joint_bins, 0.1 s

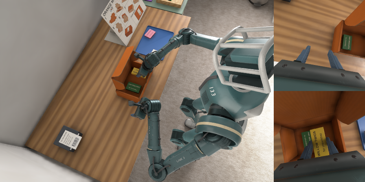R joints 66 22 -69 99 46 -95 66, 526 -60 118, 43 -1 -90, 0 -100 0, 44. L joints 48 46 -49 128 44 -99 59, 454 188 136, 50 -1 -86, -1 -100 0, 60. Torso joints 374. Base. Camera 266 474 1171, 20 -35 -91, -93 -37 -6

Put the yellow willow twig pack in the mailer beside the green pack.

126 127 123 119 125 138 126 93 128 128 128 128 128 128 128 138 128 128 128 128
